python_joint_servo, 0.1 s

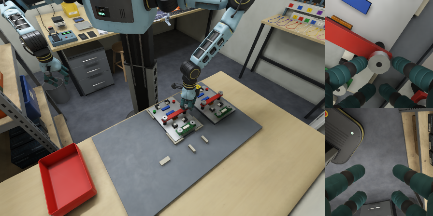R joints 63 72 -87 131 70 -83 113, 324 -256 193, -7 -6 -100, 61 -79 0, 31, tips 19 -23 131, 19 24 131, -19 24 131, -19 -23 131. L joints 47 97 -102 128 -132 49 -141, 228 399 91, 1 8 -100, -99 17 0, 27, tips 19 23 131, 19 -21 131, -19 -11 130, -19 8 130. Torso joints 867. Base. Camera 810 429 716, -64 -19 -75, -27 96 -1
right.servo_j([1.101, 1.260, -1.526, 2.278, 1.230, -1.446, 1.965])
right.gripper.move(0.031)
right.move_thumb(0.019, -0.023, 0.131)
right.move_index(0.019, 0.024, 0.131)
right.move_middle(-0.019, 0.024, 0.131)
right.move_ring(-0.019, -0.023, 0.131)
left.servo_j([0.820, 1.694, -1.778, 2.227, -2.302, 0.852, -2.463])
left.gripper.move(0.027)
left.move_thumb(0.019, 0.023, 0.131)
left.move_index(0.019, -0.021, 0.131)
left.move_middle(-0.019, -0.011, 0.130)
left.move_ring(-0.019, 0.008, 0.130)
torso.move(0.867)
base.move(0.000, 0.000, 0.000)

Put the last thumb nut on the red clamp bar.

right.servo_j([1.103, 1.259, -1.530, 2.277, 1.230, -1.444, 1.965])
right.move_thumb(0.019, -0.024, 0.131)
right.move_index(0.019, 0.023, 0.131)
right.move_middle(-0.019, 0.023, 0.131)
left.servo_j([0.954, 1.691, -1.900, 2.223, -2.246, 0.906, -1.871])
left.gripper.move(0.032)
left.move_thumb(0.019, 0.024, 0.131)
left.move_index(0.019, -0.024, 0.131)
left.move_middle(-0.019, -0.021, 0.131)
left.move_ring(-0.019, 0.021, 0.131)
